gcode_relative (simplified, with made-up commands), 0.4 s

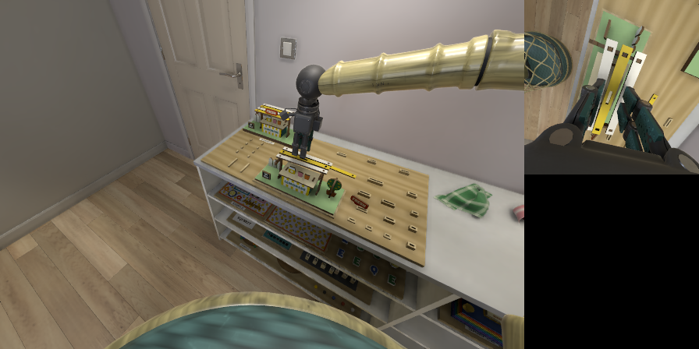R 725 -40 200, 2 -1 -100, 94 -34 2, 33. Base. Head 9 44. Camera 132 13 630, 71 11 -70, 15 -99 0

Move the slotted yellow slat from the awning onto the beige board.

G91 G1 X0.2 Y1.8 Z-5.1 A0.3 B1.0 C-0.8 S33.0
